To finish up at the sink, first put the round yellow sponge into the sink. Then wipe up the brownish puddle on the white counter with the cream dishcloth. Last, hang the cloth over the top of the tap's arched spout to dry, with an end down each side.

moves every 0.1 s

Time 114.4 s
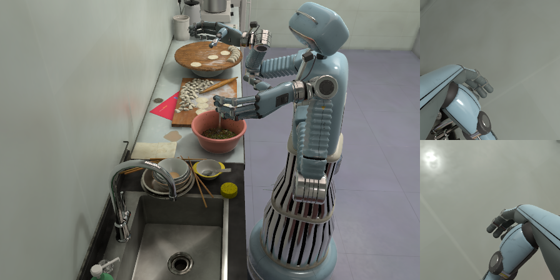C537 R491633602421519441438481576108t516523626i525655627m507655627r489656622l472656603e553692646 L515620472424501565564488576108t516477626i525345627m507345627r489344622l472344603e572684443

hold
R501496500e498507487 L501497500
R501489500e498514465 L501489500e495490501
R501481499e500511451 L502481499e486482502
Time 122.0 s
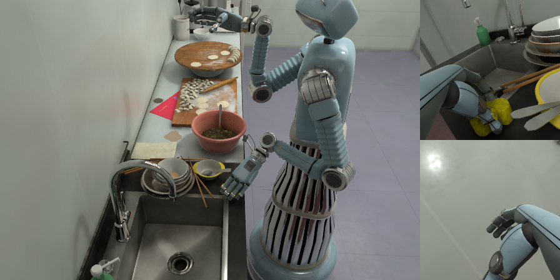C537 R491618602421519441438481576108t516523626i525655627m507655627r489656622l472656603e555693604 L518755512470594515555504583029t517432627i525388627m507385627r489387623l472386606e614715490

Lt500496499i500505500m500506500r500508500l500507500
Lt500497499i500504500m500504500
L500497499t500497500i500503500
L500489497t500498500i500502500l500501500
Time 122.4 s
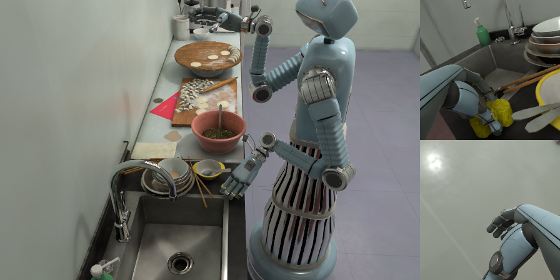C537 R491618602421519441438481576108t516523626i525655627m507655627r489656622l472656603e555693604 L518754511470594515555504583031t516435627i525388628m507387628r489392623l472391606e614715490

L499480493500499500500
L498475489
L494476483500499499500t500497499e493498490
L487483473500498499500e487498486
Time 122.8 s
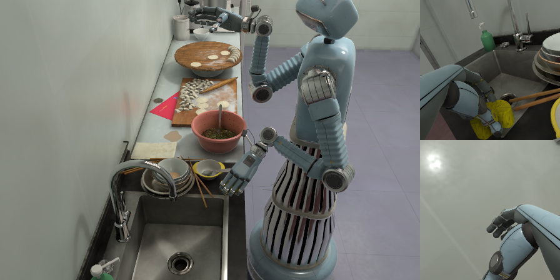C537 R491618603421519441438481576108t516523626i525655627m507655627r489656622l472656603e555693604 L516744505470594515554504584033t516436627i525387628m507387628r489392623l472391606e613714488

L480490465501496499500m500502499e484498485
L476496460501495499500i500502500e482498485
L475499458501495499500e481498485
L475500458501495499500e481497485
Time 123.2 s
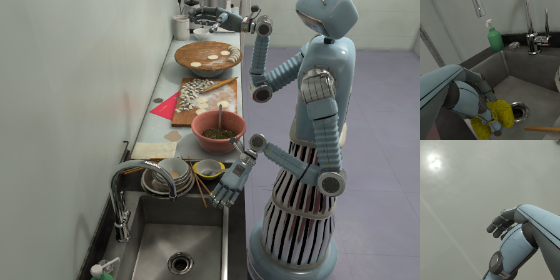C537 R491618602421519441438481576108t516523626i525655627m507655627r489656622l472656603e555693604 L506742488471595515548500588032t517435627i525387628m507386627r489392623l472391606e605714481

L475500458501495499500m500503500e479497485
L474500457501495499500e478496486
L475501458501495498500e478496487
L477500460501495498500e478495489
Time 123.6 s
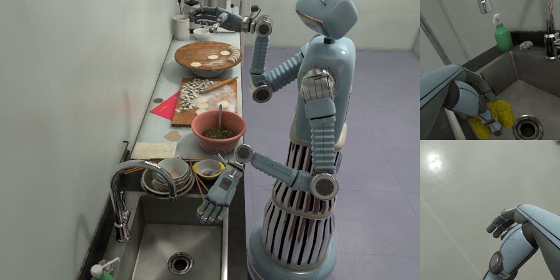C537 R491618602421519441438481576108t516523626i525655627m507655627r489656622l472656603e555693604 L494743470473595516541497591032t517435627i525387628m507386628r489392623l472391606e596712474

L479500464501495499500e480495490
L482500470500496500500
L486500477500497500500
L491500483
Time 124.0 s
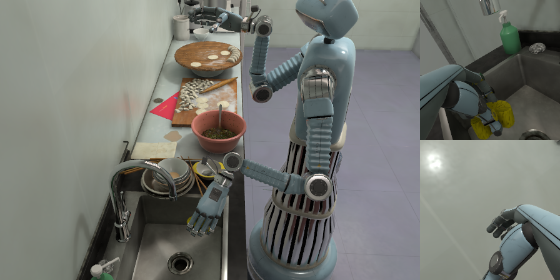C537 R490618602421519441438481576108t516523626i525655627m507655627r489656622l472656603e555693604 L487743458473595516537495593032t517435627i525387628m507386628r489392623l472391606e588710471

L495500490499499500500
L498500496
L499500499500499500500
L500500500
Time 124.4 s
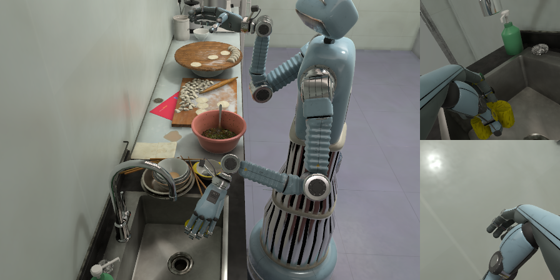C537 R491618602421519441438481576108t516523626i525655627m507655627r489656622l472656603e555693604 L486743456473595516536495593032t517435627i525387628m507386628r489392623l472391606e586710471

hold
L498502499
L492507497500499499500
L483513493501497499500
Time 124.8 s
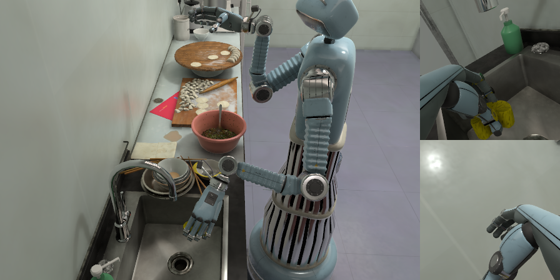C537 R491618602421519441438481576108t516523626i525655627m507655627r489656622l472656603e555693604 L483745455474595516534494594032t517435627i525387628m507386628r489392623l472391606e585710471

L474520488502495498500
L470527486502494498500
L470533486501494498500e464500510
L474538488501494498500e466499511
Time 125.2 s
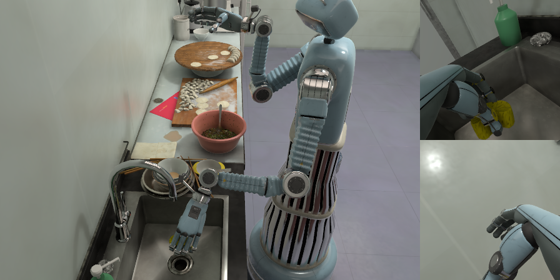C537 R491618602421519441438481576108t516523626i525655627m507655627r489656622l472656603e555693604 L471758449476596516526490596032t517435627i525387628m507386628r489392623l472391606e570710475

L481543491501496499500
L488547495500497500500
L495547498
L499544500
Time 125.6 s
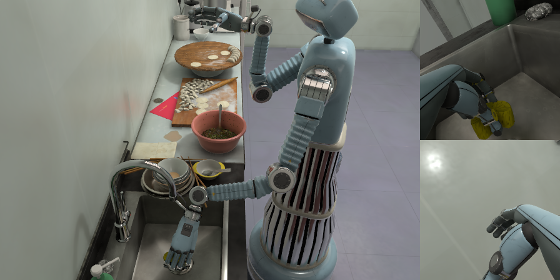C537 R490618602421519441438481576108t516523626i525655627m507655627r489656622l472656603e555693604 L466778447476596516522489597032t517435627i525387628m507386628r489392623l472391606e560711482

L501539500
L501532500500500500500
L501525501
L501519501
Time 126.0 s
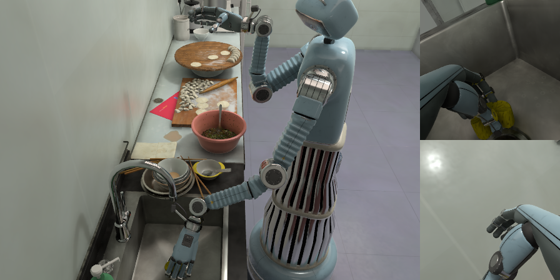C537 R490618602421519441438481576108t516523626i525655627m507655627r489656622l472656603e555693604 L466791447476596516523489597032t517435627i525387628m507386628r489392623l472391606e554711487

L501514500
L500510500
L500505501
hold
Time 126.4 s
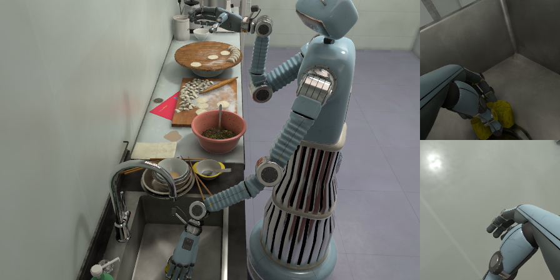C537 R490618602421519441438481576108t516523626i525655627m507655627r489656622l472656603e555693604 L466795447476596516523489597032t517435627i525387628m507386628r489392623l472391606e551710489

hold
hold
Lt500499500i500501500m500501500r500501500l500499500
Lt499508501i500492500m500493500r500490501l500490502
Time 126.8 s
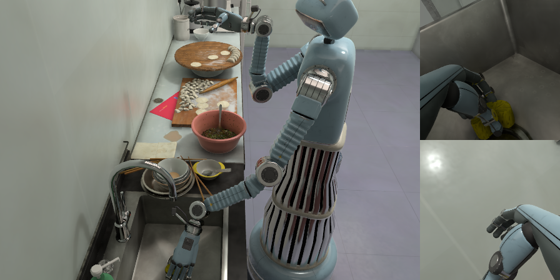C537 R490618602421519441438481576108t516523626i525655627m507655627r489656622l472656603e555693604 L466795447476596516523489597034t517436627i525386628m507385628r489391623l472390606e551710489

Lt499519501i500481500m500483500r500484502l500477502
Lt500520500i499478499m500482500r500477500l501474500
Lt500518499i499482498m499482498r500482499
Lt500513499i500492499m499488498r500486497l501492498
